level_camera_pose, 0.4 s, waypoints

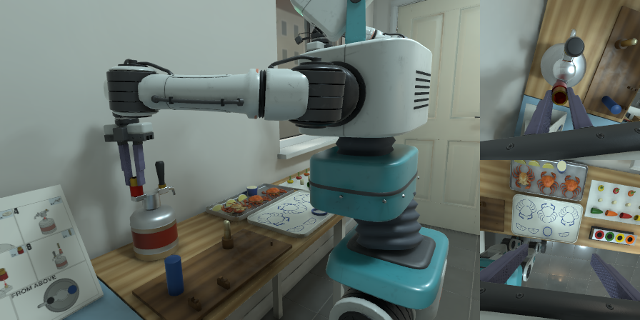R 313 -41 1110, 0 100 0, 66 0 75, 128. L -317 199 777, 0 100 0, 96 0 -27, 29. Base. Camera 441, -1 20 98, 100 6 0
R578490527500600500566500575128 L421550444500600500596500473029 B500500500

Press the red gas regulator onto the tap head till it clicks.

L421552444500600500596500473000
